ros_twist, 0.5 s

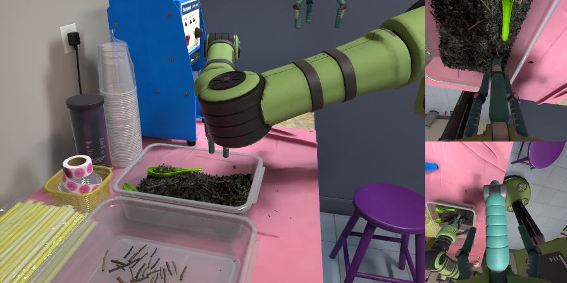R 477 32 1120, 0 0 -100, 0 -100 0, 102. L 423 346 879, 0 0 -100, 100 -5 0, 30. Camera -200 752 1267, 76 -47 -45, -53 -85 0

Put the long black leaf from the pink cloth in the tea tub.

right_twist: {linear: {x: 0.000, y: 0.000, z: 0.000}, angular: {x: 0.00, y: 0.00, z: 0.00}}
right_gripper: {position: 0.102}
left_twist: {linear: {x: 0.132, y: -0.154, z: -0.057}, angular: {x: 0.00, y: 0.00, z: 0.38}}
left_gripper: {position: 0.030}
